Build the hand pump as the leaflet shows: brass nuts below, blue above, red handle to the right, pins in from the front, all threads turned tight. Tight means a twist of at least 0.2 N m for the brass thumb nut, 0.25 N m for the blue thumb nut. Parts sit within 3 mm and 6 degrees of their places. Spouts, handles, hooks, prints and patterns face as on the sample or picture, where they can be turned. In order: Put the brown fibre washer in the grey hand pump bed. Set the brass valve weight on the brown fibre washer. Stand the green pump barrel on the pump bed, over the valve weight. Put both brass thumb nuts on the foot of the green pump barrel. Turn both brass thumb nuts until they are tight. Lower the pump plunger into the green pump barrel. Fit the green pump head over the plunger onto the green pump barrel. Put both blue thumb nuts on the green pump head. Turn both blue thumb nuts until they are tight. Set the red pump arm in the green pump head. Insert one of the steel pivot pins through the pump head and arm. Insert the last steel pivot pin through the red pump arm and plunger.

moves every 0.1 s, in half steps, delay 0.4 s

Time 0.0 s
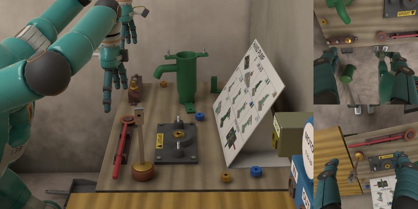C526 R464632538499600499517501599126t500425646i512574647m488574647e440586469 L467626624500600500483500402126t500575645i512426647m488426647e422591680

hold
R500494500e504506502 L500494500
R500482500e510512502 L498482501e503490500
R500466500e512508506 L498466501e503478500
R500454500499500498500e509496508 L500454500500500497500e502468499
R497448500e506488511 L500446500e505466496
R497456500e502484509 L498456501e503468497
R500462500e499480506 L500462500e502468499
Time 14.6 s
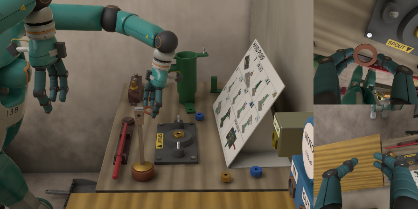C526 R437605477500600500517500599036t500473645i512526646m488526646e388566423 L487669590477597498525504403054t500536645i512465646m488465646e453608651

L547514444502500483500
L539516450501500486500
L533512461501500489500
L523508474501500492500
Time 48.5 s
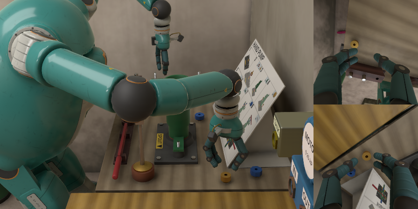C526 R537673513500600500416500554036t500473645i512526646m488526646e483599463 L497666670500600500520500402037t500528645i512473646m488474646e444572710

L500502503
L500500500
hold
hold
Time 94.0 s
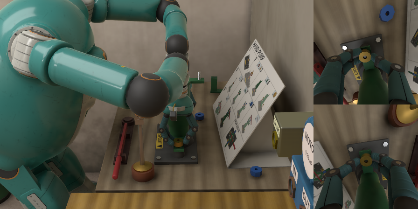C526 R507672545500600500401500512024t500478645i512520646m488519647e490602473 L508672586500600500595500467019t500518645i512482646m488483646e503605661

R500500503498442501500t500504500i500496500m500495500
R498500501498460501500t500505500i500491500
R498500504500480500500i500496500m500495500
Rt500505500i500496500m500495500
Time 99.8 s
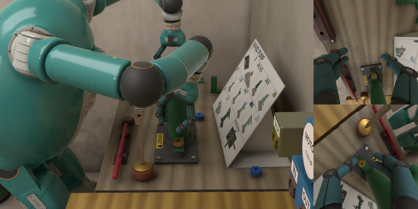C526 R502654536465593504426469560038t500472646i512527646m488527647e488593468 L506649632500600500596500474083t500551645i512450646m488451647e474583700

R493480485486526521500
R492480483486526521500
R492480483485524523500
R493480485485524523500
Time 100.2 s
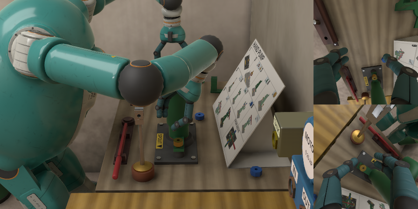C526 R500649533452587507446464576038t500472646i512527646m488527647e487592467 L506648635500600500596500474083t500551645i512450646m488451647e471581701

R493480485484522521500
R492478483482522522500
R493478485482522522500e501488502
R493480485482520522500e501488502
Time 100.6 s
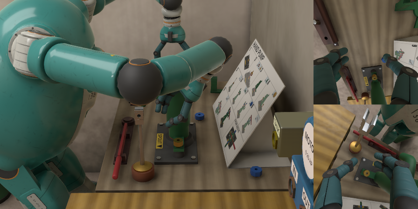C526 R498644530439579509468466588038t500472646i512527646m488527647e487591467 L506648635500600500596500474083t500551645i512450646m488451647e471581701

R492480483480520524500
R492480483480520524500
R493480485479518522500
R493482488481516521500
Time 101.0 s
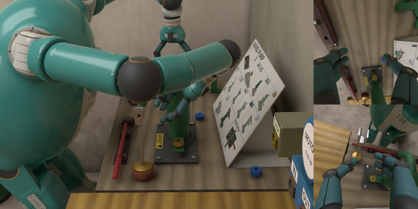C526 R496639526429569510489474596038t500472646i512527646m488527647e487590467 L506648635500600500596500474083t500551645i512450646m488451647e471581701

R494484489484512518500
R495490491487508513500
R498494494493506508500
hold
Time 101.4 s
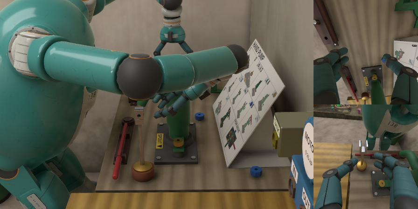C526 R495634523419558512507489599038t500472646i512527646m488527647e487588467 L506648635500600500596500474083t500551645i512450646m488451647e471581701

R499500498498500501500
hold
hold
R495504504500494500500
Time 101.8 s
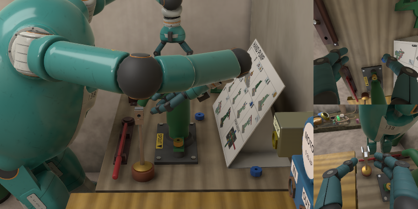C526 R494632521415550513514499599038t500472646i512527646m488527647e487588467 L506648635500600500596500474083t500551645i512450646m488451647e471581701

R489508509500486500500
R476516509500484500500
R465522508500486500500
R460524504500492500500
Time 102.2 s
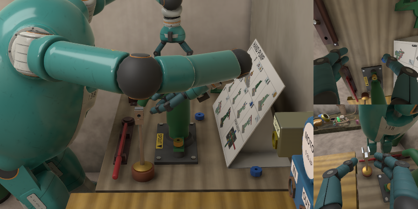C526 R493631521414550512515500599038t500472646i512527646m488527647e487588467 L506648635500600500596500474083t500551645i512450646m488451647e471581701

R458524503e489502486
R470518501
R483510501
R493506501
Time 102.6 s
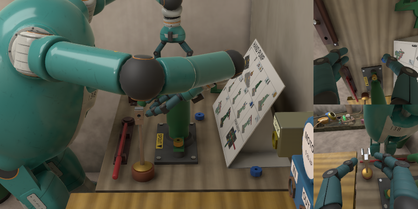C526 R488635522413550503504500600038t500472646i512527646m488527647e488590468 L506648635500600500596500474083t500551645i512450646m488451647e471581701

hold
hold
Rt500505500i500496500m500496500
Rt500506500i500495500m500495500
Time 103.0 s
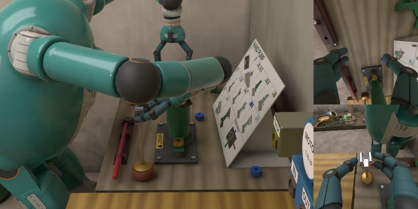C526 R482639523413550502503500600038t500472646i512527646m488527647e486591466 L506648635500600500596500474083t500551645i512450646m488451647e471581701

hold
Rt500506500i500495500m500495500
Rt500506500i500495500m500495500
Rt500506500m500495500
Rt500501500i500495500m500495500
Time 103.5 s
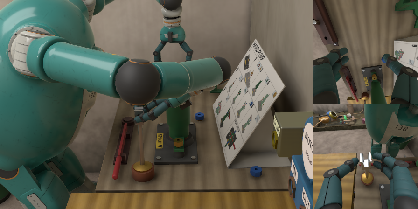C526 R481639523413550503503500600032t500476646i512525646m488525647e486591466 L506648635500600500596500474083t500551645i512450646m488451647e471581701

Ri500495500m500499500
Rt500508497i500496498m500495498
Rt500521491i500488495m500487495
Rt500531484i500480491m500479491
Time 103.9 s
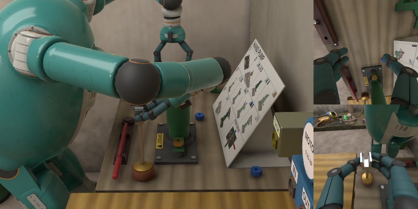C526 R482639523413550503503500600021t500482646i512520646m488520647e486591465 L506648635500600500596500474083t500551645i512450646m488451647e471581701

Rt500531483i500477490m500476490
Rm500476489
Ri500476490
hold
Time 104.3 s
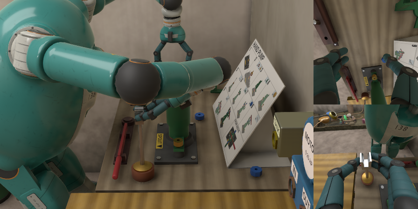C526 R482639523413550503503500600018t500483646i512518646m488518646e486591466 L506648635500600500596500474083t500551645i512450646m488451647e471581701

hold
R500494500
R500484500
R503468503502506499500
R506454508500512500500
R510440512500522500500
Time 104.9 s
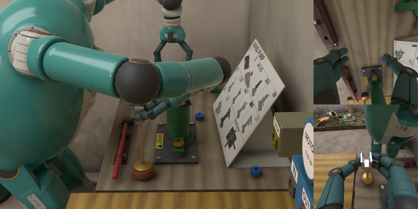C526 R482639523413550503503500600016t500485645i512518646m488518646e486591466 L506648635500600500596500474083t500551645i512450646m488451647e471581701

R512432518501530502500 L500500500
R514430520501534502500e481464482
R515432521500536500500e476462480
R515430521502536499500e472464479
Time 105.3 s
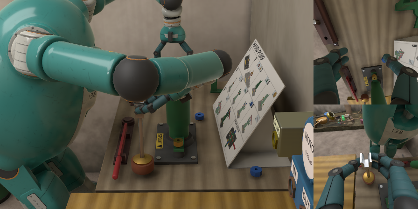C526 R482633524414550506508500600016t500485645i512517646m488518646e485588464 L506648635500600500596500474083t500551645i512450646m488451647e471581701

R515430521503536500500e474468480
R513430523501538502500e471468480
R512432521501538502500
R512428521500536500500
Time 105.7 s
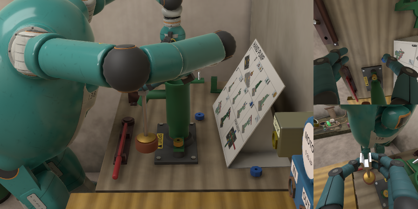C526 R485618529418550527532501595016t500485645i512517646m488518646e480580460 L506648635500600500596500474083t500551645i512450646m488451647e471581701

R513432523500536500500e472488481
R513430523500538500500e475500482
R515432521501538502500e478504482 Le498498501
R512430521503536500500e476498486
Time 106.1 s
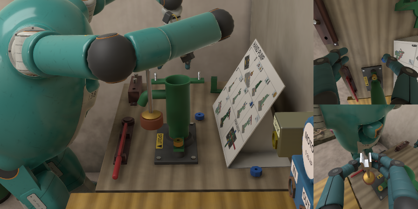C526 R489603534429550549557500582016t500485645i512517646m488518646e474573456 L506648635500600500596500474083t500551645i512450646m488451647e471581701

R513430523503536500500e477486488
R516440526501538502500e485494491
R517442530500538500500e492500493
R521460539500536500500e503504500
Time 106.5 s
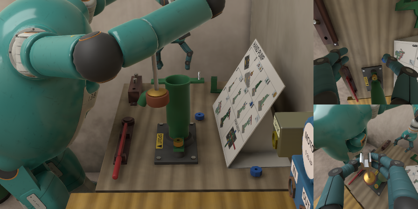C526 R492588539445550567578501563015t500485645i512517646m488518646e469572452 L506648635500600500596500474083t500551645i512450646m488451647e471582701

R528474547502536499500e510502502
R531494555503536500500t500528485m500475489e509502505
R532506556503536500500
R530516550500534500500
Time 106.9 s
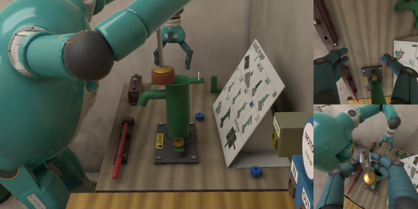C526 R496574546466550579592501539015t500485645i512517646m488518646e465571450 L506648635500600500596500474083t500551645i512450646m488451647e471581701

R524518542500528500500
R517516530502520499500
R511510517502512499500
R505502506500506500500
